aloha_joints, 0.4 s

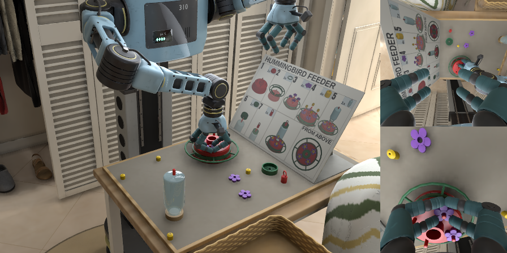R joints 79 17 -109 103 -107 71 19, 360 -5 51, 1 0 -100, -31 -95 0, 0, tips 19 -5 108, 19 8 109, -19 16 109, -19 -16 109. L joints 120 42 -98 101 -66 98 -31, 446 157 378, 0 0 -100, 0 -100 0, 45, tips 19 31 115, 19 -31 115, -19 -31 115, -19 31 115. Torso joints 725. Base. Camera 1225 -672 711, -73 50 -46, 55 83 1
[2.088, 0.733, -1.707, 1.755, -1.156, 1.710, -0.546, 0.41, 0.019, 0.031, 0.115, 0.019, -0.031, 0.115, -0.019, -0.031, 0.115, -0.019, 0.031, 0.115, 1.375, 0.297, -1.904, 1.802, -1.866, 1.244, 0.335, 0.00, 0.019, -0.005, 0.108, 0.019, 0.008, 0.109, -0.019, 0.016, 0.109, -0.019, -0.016, 0.109, 0.725, 0.000, 0.000, 0.000]

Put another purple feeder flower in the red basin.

[2.088, 0.733, -1.707, 1.755, -1.156, 1.710, -0.546, 0.41, 0.018, 0.031, 0.115, 0.019, -0.031, 0.115, -0.019, -0.031, 0.115, -0.019, 0.031, 0.115, 1.375, 0.297, -1.904, 1.802, -1.866, 1.244, 0.335, 0.29, 0.019, -0.025, 0.109, 0.019, 0.025, 0.110, -0.019, 0.024, 0.110, -0.019, -0.024, 0.110, 0.725, 0.000, 0.000, 0.000]
